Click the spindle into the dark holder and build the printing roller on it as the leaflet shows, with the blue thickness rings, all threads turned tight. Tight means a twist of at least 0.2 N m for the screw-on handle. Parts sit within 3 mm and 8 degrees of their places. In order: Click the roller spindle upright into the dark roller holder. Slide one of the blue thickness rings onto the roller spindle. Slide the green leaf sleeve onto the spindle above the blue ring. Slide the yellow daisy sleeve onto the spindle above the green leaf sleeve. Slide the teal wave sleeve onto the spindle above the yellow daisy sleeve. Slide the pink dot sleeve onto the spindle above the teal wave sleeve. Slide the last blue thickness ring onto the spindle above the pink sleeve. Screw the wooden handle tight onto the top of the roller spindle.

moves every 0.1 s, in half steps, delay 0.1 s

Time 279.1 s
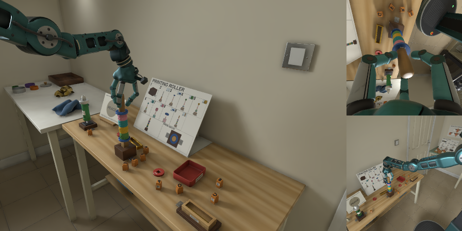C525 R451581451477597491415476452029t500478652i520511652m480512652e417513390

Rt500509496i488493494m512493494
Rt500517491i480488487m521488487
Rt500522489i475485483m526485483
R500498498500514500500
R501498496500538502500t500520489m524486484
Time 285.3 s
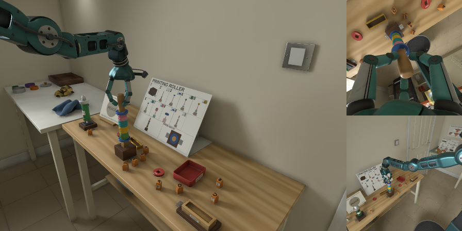C525 R451576451496597475476475406032t500475651i520512651m479512651e417512391

R505390493498478504500i512507502
R507402477503468504500t500493501m493504501
R493440457511458507500i504502500
R473478444517450510500t500501500
R454504434521442511500
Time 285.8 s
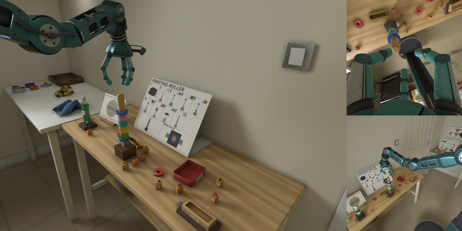C525 R450556444499598481506481402059t500461653i532519652m467519652e419519385

R445510426525436509500
R447508429526440505500
R455506440520450503500
R469504462512466502500
R486504484506484501500
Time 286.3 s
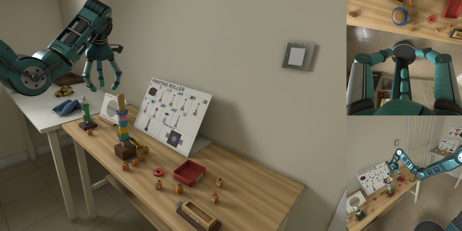C525 R439557430501600499548499412059t500462652i533519652m467519652e414536370

hold
hold
hold
hold
hold
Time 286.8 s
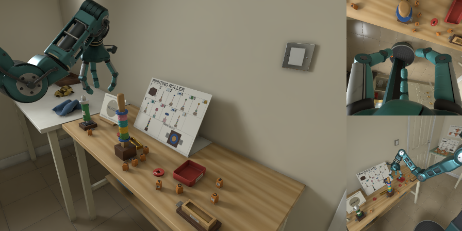C525 R438558429500600500551500414059t500462652i533519652m467519652e414537370

hold
hold
R500500500
hold
hold
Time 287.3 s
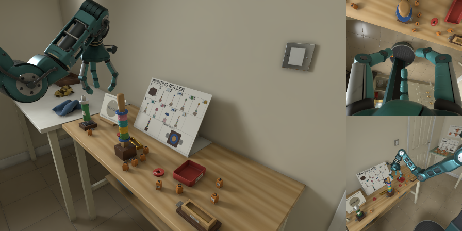C525 R438558429500600500551500414059t500462652i533519652m467519652e414537370

hold
hold
hold
hold
hold
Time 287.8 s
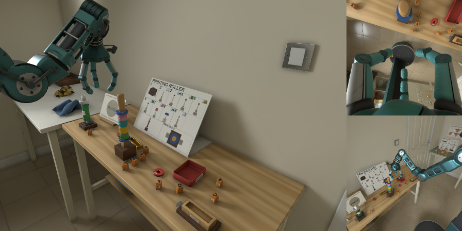C525 R438558429500600500551500414059t500462652i533519652m467519652e414537369

done
